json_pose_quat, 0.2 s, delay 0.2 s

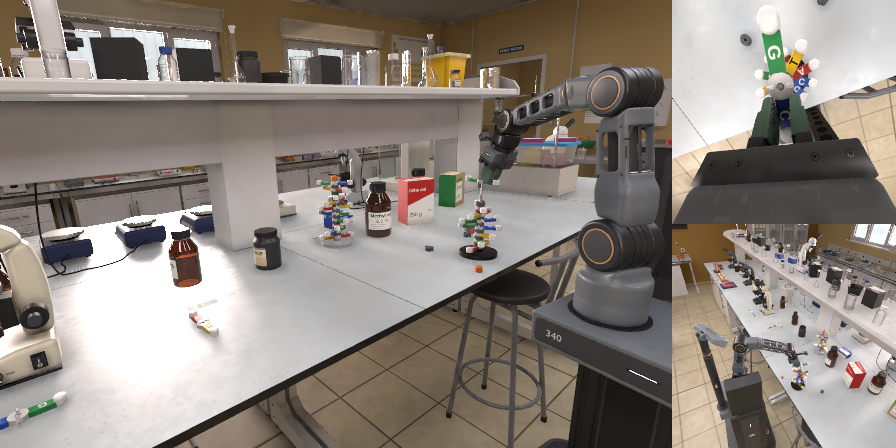R -60 -434 1170, -4 -42 -91, -100 10 0, 17. Base. Camera 972 378 1369, -48 -84 -26, -86 50 -5
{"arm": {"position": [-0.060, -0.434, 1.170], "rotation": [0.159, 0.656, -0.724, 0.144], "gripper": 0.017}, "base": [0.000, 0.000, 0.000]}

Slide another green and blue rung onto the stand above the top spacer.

{"arm": {"position": [-0.060, -0.434, 1.161], "gripper": 0.000}, "base": [0.000, 0.000, 0.001]}
